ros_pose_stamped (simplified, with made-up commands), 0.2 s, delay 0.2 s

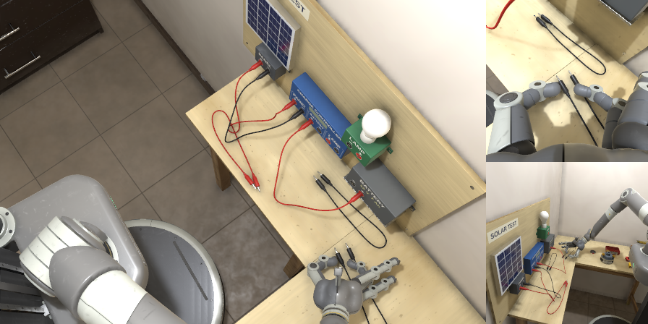R 571 -261 34, 59 51 -62, 74 -65 17, 22, tips 0 -23 158, 30 125 157, 0 22 160, -30 125 157. Base. Camera 272 -275 1388, 15 26 -95, 85 -52 0
pose: {position: {x: 0.5713, y: -0.2606, z: 0.0341}, orientation: {x: -0.805, y: -0.404, z: -0.420, w: 0.109}}
gripper: {position: 0.0219}
thumb: {thumb_x: 0.0000, thumb_y: -0.0234, thumb_z: 0.1578}
index: {index_x: 0.0303, index_y: 0.1246, index_z: 0.1571}
middle: {middle_x: 0.0000, middle_y: 0.0218, middle_z: 0.1597}
ring: {ring_x: -0.0303, ring_y: 0.1245, ring_z: 0.1569}
base: {forward: 0.0000, left: 0.0000, turn_left: 0.000}

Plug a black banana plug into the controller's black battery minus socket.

pose: {position: {x: 0.5758, y: -0.2605, z: 0.0253}, orientation: {x: -0.808, y: -0.400, z: -0.419, w: 0.110}}
thumb: {thumb_x: 0.0000, thumb_y: -0.0233, thumb_z: 0.1578}
index: {index_x: 0.0303, index_y: 0.1247, index_z: 0.1574}
middle: {middle_x: 0.0000, middle_y: 0.0224, middle_z: 0.1597}
ring: {ring_x: -0.0303, ring_y: 0.1247, ring_z: 0.1574}
base: {forward: 0.0002, left: 0.0000, turn_left: 0.000}
